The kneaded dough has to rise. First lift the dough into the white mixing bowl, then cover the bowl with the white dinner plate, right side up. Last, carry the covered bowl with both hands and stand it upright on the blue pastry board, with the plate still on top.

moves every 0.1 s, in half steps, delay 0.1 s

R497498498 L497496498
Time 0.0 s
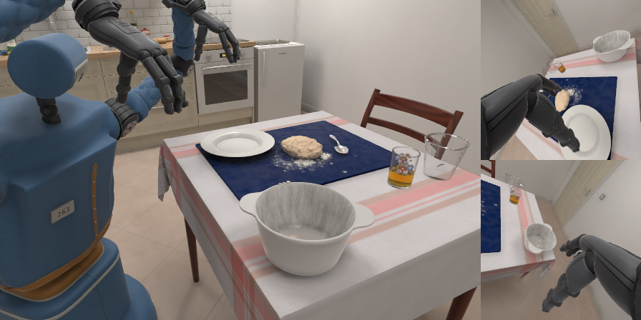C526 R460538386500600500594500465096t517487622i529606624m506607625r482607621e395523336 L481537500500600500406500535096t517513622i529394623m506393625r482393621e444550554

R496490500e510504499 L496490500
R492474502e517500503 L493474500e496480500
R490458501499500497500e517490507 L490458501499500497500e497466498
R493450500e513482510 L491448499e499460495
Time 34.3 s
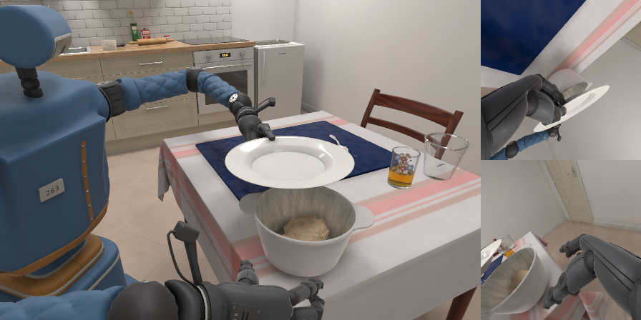C526 R512596338531546583591511460095t517491623i529603625m506603625r482603621e397584316 L518576432525464410490407535000t518453621i525438623m506435623r486438620e457562546

hold
Lt508467478
L496490500494500499500
hold
hold
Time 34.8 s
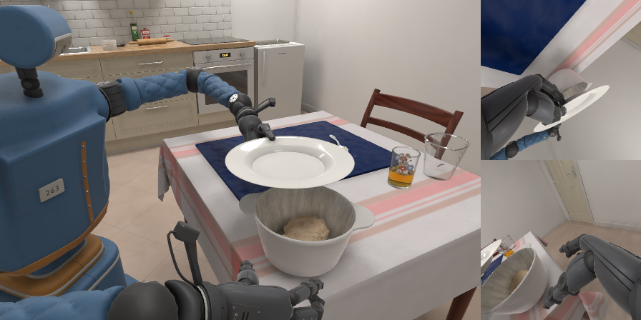C526 R512596338531546583591511460095t517491623i529603625m506603625r482603621e397584316 L518576432525463411490407536000t518453621i525438623m506435623r486438620e457563546

hold
L497492489
L501494478
L507496460498500499500
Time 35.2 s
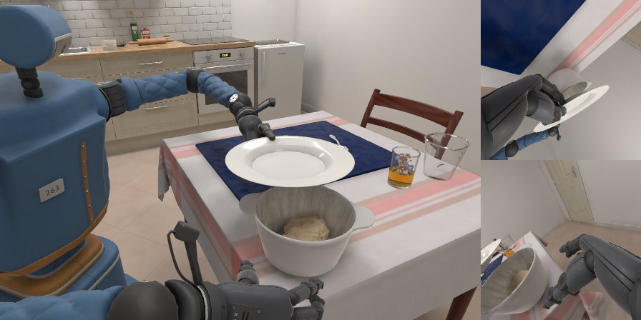C526 R512596338531546583591511460095t517491623i529603625m506603625r482603621e397584316 L518576431525463411490407536000t518453621i525438623m506435623r486438620e458562545

L510500448499500502500
L509504441499498502500
L511512442499498502500i498519493r500500501
L510522450
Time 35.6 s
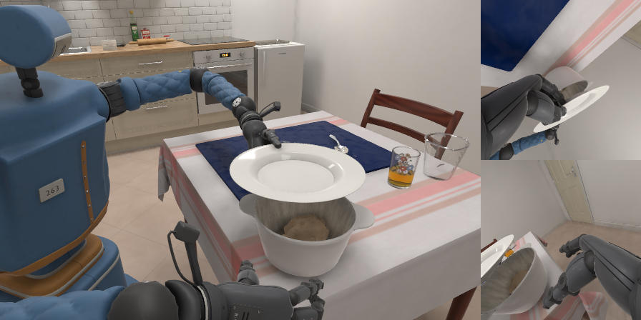C526 R512596338531546583591511460095t517491623i529603625m506603625r482603621e397584316 L521578420526466410492406533001t518453621i525438623m506434623r486438620e464559534

L507530460
L502530476497500498500r500502500
L498526487
L498518496
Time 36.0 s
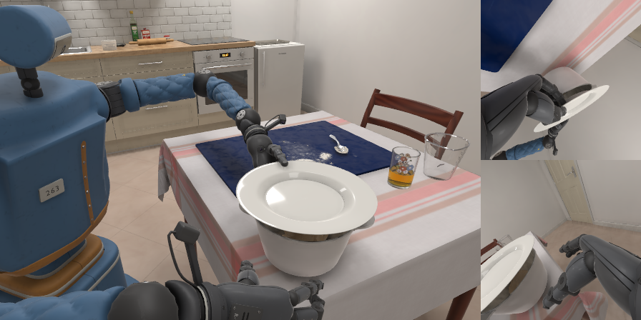C526 R512596338531546583591511460095t517491623i529603625m506603625r482603621e397584316 L523586412526467409492406532001t518453621i525438624m506434624r486438621e468564528

L497512498496500500500
L496506500
L494502499
Lt508466477r500502500
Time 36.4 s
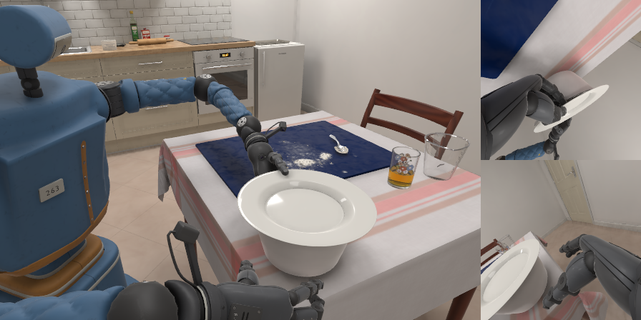C526 R512596338531546583591511460095t517491623i529603625m506603625r482603621e397584316 L524590412526467409492406532001t518453621i525438624m506434624r486438621e468566528

hold
hold
L496494502500500500500t504481491i499510497m500506499r500501500
Lt500501500i500501500m500501500r500500499
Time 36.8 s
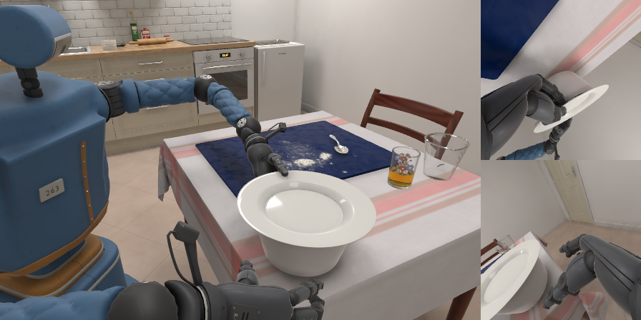C526 R512596338531546583591511460095t517491623i529603625m506603625r482603621e397584316 L523591412526467409492405532000t518453621i525438624m506435624r486438621e468565528

L494494503i500499500m500499500r500499500
L494498506t500501500i500498500m500498500r500498500
L493498508t500501500i500498500m500497500r500497500
L494498510t500502500i500498500m500497500r500497500
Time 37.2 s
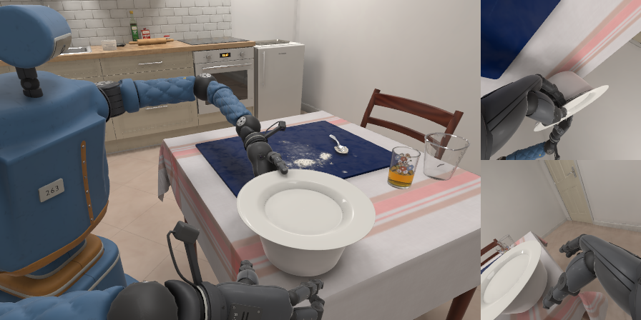C526 R512596338531546583591511460095t517491623i529603625m506603625r482603621e397584316 L523590413527467409492405532005t518456622i525435624m506433624r486436621e467566529

Lt500515501i501491500m500491500r499493500
L496498502t499522502i501485500m500489501r499491500
Lt499520501i501489500m500492500
Li500497500m500498500
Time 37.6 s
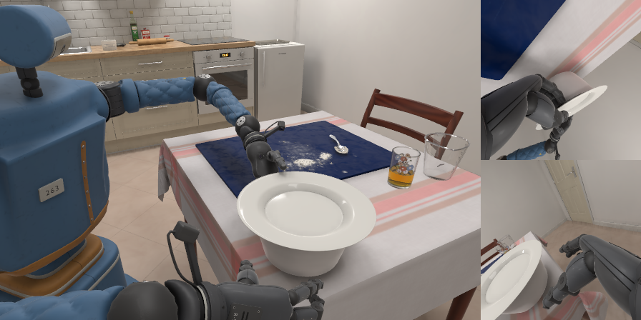C526 R512596338531546583591511460095t517491623i529603625m506603625r482603621e397584316 L523590414526467409492406532032t517471623i526423624m506423624r485428621e467566530

Lt500506500i500503500m500502500
Li500505500m500503500
R497496501 L497498501m500503500
L497500501
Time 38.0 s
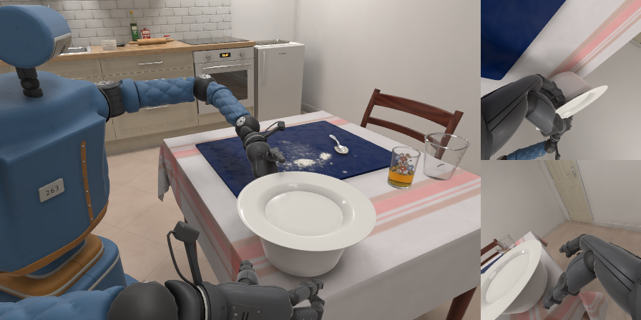C526 R512596338531546583591511460095t517491623i529603625m506603625r482603621e397584316 L523590414526467409492406532039t517480623i526426624m506425624r485426621e467566530

hold
hold
hold
L495496509t500507500i501494500m500494500r499494500
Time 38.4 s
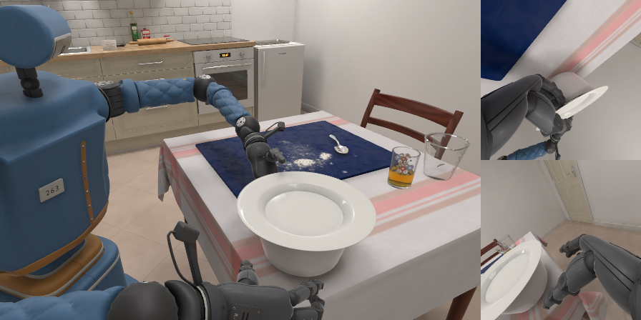C526 R512596338531546583591511460095t517491623i529603625m506603625r482603621e397584316 L523591414526467409492406532038t517480623i526426624m506426624r485426621e467567530

L493496517t500512500i501488500m500488500r499488500
R498498503 L492496525501500498500t500517500i502484500m500484500r499485500
L493498533504502493500t500518500i502482500m500483500r498483500
R500498504 L495498529506504485500t500518499i502483500m500482500r499485499
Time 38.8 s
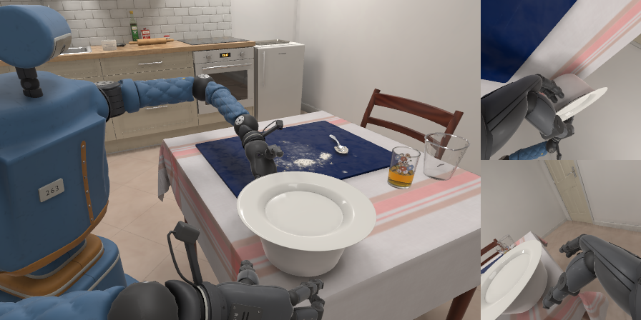C526 R512596338531546583591511460095t517491623i529603625m506603625r482603621e397585316 L522591420524468408489405530077t517500624i528406625m506407625r483407622e465567534

R500498504 L501498522510506478500t500513499i501490500r499488499
L506498513513508473500r499492500
R498498503 L509496508515508470500i500498500
R500498504 L509498505515510470500
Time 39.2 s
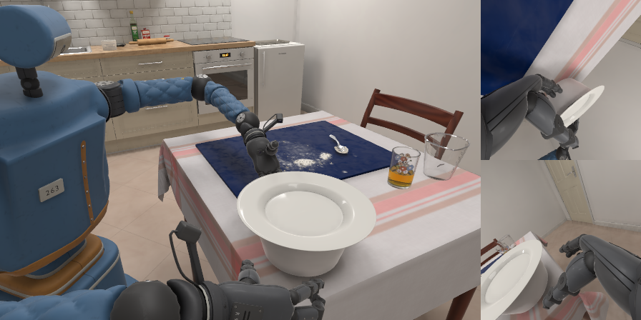C526 R513596339531546583591511460095t517491623i529603625m506603625r482603621e398585317 L523591423513474404471407522096t517510623i529398625m506397624r482396621e464567536

R500500504 L510496503516510468500
R498498503 L511498504516508468500
R497498505 L510496503516508468500
R498498503 L510496503516510468500
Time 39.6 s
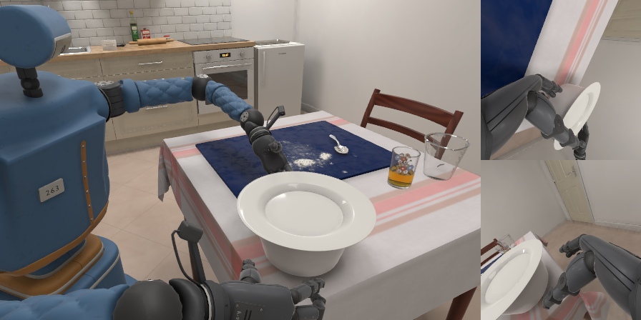C526 R513597340531546583591511460095t517491623i529603625m506603625r482603621e398585317 L525592423502483401453413514096t517510623i529397625m506397624r482396621e464567535

R500500504 L510496503515510470500
L511498502515508470500
R500498504 L512498500516508468500
R498498503 L510496499516510468500e509494484
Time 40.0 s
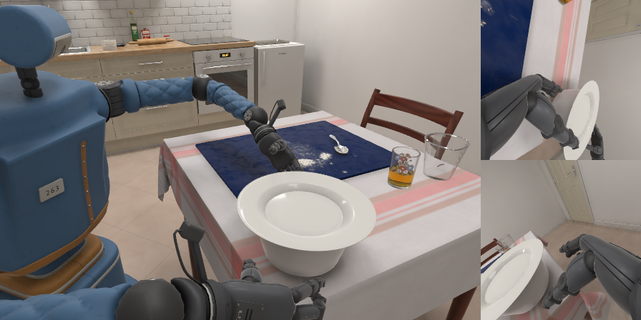C526 R513597340531546583591511460095t517491623i529603625m506603625r482603621e398585317 L528592424492496400434425508096t517510623i529397625m506397624r482396621e465567533

R497498505 L509496501515508470500
R498498503 L509496501515508470500
R500496504 L508496498516510468500
R499498506 L508498498516510468500
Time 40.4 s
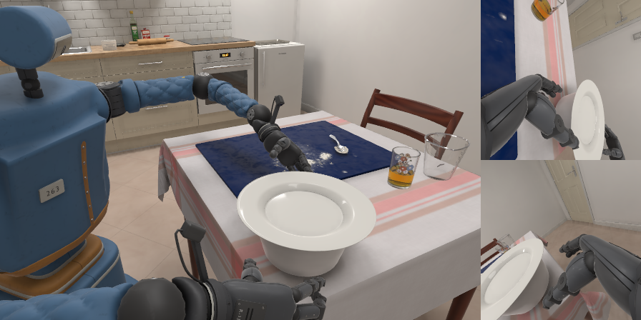C526 R514597341531546583591511460095t517491623i529603625m506603625r482603621e399585317 L530593424486511402419442505096t517510623i529397625m506397624r482396621e466565532

R500500504 L508498498516508468500
R498500503 L508496498516508468500
R498498503 L509496496515508470500
R498498503 L507496495515508470500
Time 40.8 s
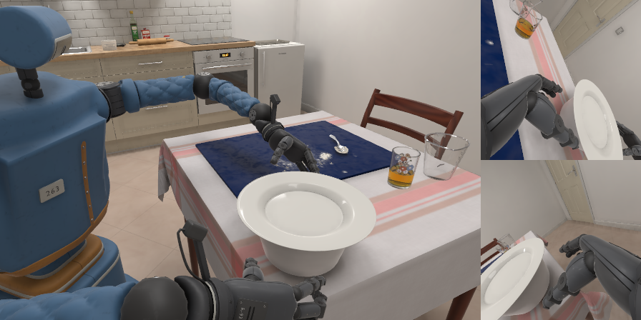C526 R514598342531546583591511460095t517491623i529603625m506603625r482603621e399586318 L533594423484527405407463505096t517510623i529397625m506397624r482396621e467564530

R500498504 L506496494516510468500
R498498503 L505494496515510470500
R498498503 L506496497513508473500
L504496498509504480500
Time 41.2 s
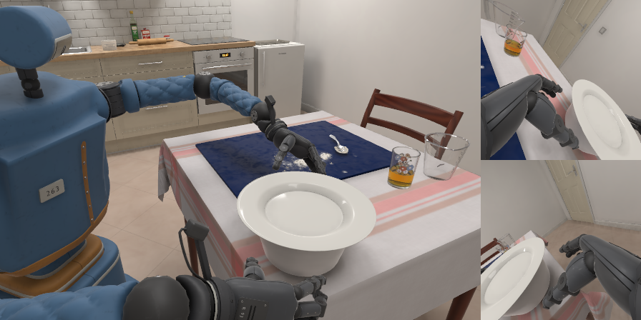C526 R514598342531546583591511460095t517491623i529603625m506603625r482603621e399586318 L535594422485542410402484508096t517510623i529397625m506397624r482396621e468564528

L499498497505502487500
L497496498504502493500
hold
hold
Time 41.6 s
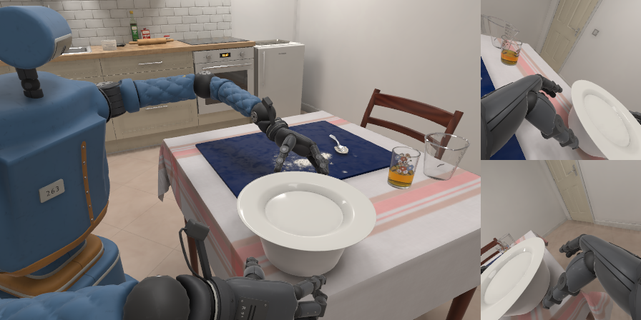C526 R514598342531546583591511460095t517491623i529603625m506603625r482603621e399586318 L535594422487546412401490509096t517510623i529397625m506397624r482396621e468563527

hold
hold
R497498501
R497498498
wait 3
R499500506 L497506498e503500490
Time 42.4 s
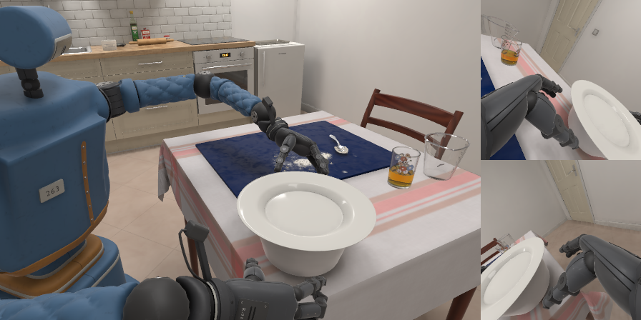C526 R514599342531546583591511460095t517491623i529603625m506603625r482603621e399586318 L535594422487546412401490509096t517510623i529397625m506397624r482396621e468563527

R500506512 L494514494
R503512518 L494524487
R504514525 L492534482499500502500
R508512535 L490530473
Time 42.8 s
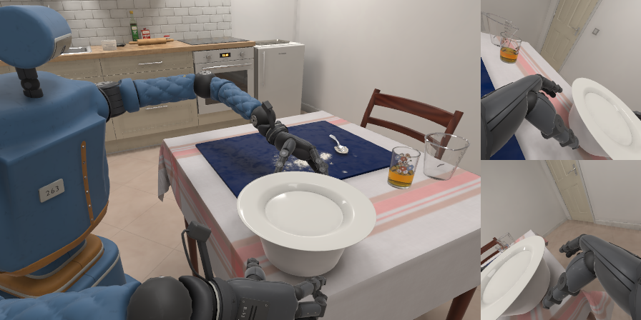C526 R515601345531546583591511460095t517491623i529603625m506603625r482603621e400587319 L535599420487546412401489510096t517510623i529397625m506397624r482396621e469564525

R511510541 L488522465
R513506545 L490512457
R515502546 L489506452
R514498543 L488500454
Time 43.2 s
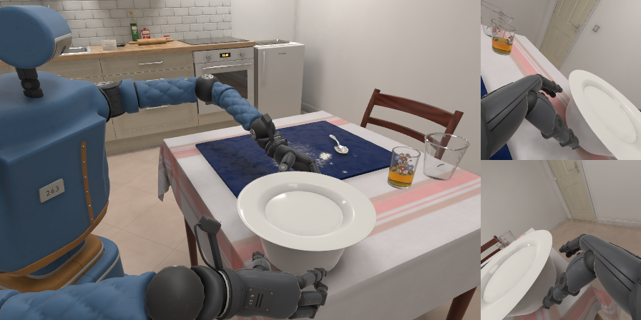C526 R519604355531546583591511460095t517491623i529603625m506603625r482603621e403588322 L534604411486545412401489510096t517510623i529397625m506397624r482396621e471565518

R510498538 L490500462e510508464
R507498532 L489498471e507506472
R504498525 L489496475e504508477
R503496523 L489496480e505508480
